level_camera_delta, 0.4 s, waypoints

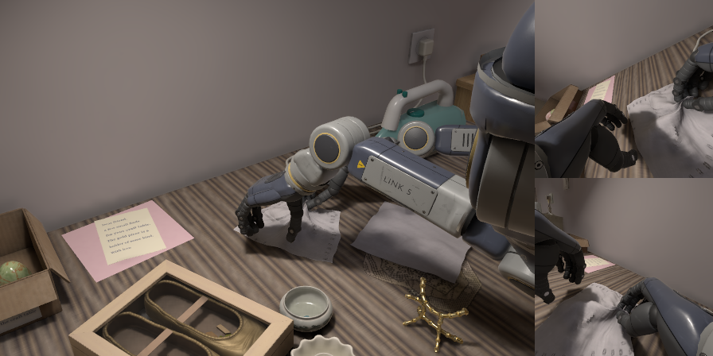R 70 545 826, -49 82 -29, -80 -30 51, 1, tips 17 44 122, 21 59 125, 4 60 124, -12 55 121, -28 57 109. L 2 525 715, -2 100 1, 86 3 -51, 49, tips 15 -15 124, 21 -79 125, 4 -80 125, -12 -80 122, -27 -82 109. Camera 572, -1 51 86, 100 2 0

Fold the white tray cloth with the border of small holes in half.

R500500500500500500499t501510496i499490497m500497499r500500500l500500500 L503505506500500500499t500500500i500500500m500499500r500500500
